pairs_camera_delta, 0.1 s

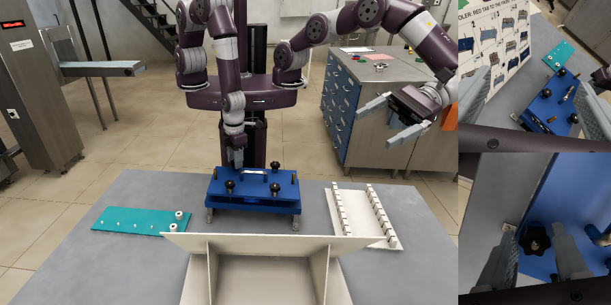R 22 32 912, 4 86 52, 46 44 -77, 39. L 340 -58 599, -87 48 6, -35 -70 62, 94. Base. Camera 651, -4 -85 -52

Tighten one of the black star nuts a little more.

R: position x=+0 y=-5 z=-3 rotation rx=-0.2 ry=-1.6 rz=-1.1 | L: position x=+0 y=+0 z=+0
